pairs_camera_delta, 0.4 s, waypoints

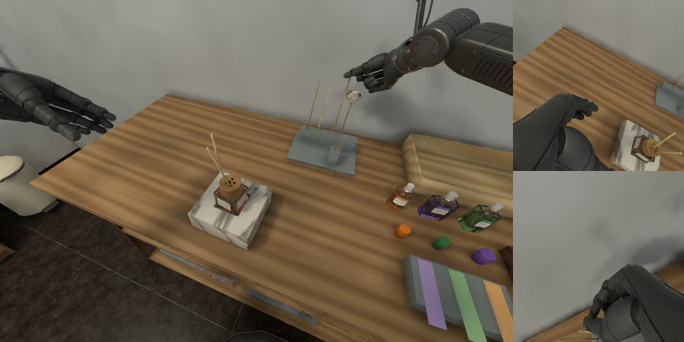R 270 -265 565, -67 -1 74, 73 -17 66, 0, tips 18 28 125, 20 40 113, 5 34 93, -10 40 66, -21 40 59. L -268 -75 327, 75 50 42, 22 41 -88, 96, tips 15 12 123, 21 -106 124, 4 -106 125, -13 -107 122, -28 -104 102. Base. Head -4 36. Camera 457, 1 -69 -72

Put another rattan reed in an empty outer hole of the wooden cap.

R: position x=-109 y=+14 z=-95 rotation rx=-0.4 ry=-11.8 rz=-7.3 thumb thumb_x=+0 thumb_y=+5 thumb_z=-1 index index_x=+0 index_y=-4 index_z=-2 middle middle_x=+0 middle_y=+0 middle_z=+0 ring ring_x=+0 ring_y=+0 ring_z=+0 little little_x=+0 little_y=+0 little_z=+0 | L: position x=+0 y=+0 z=+0
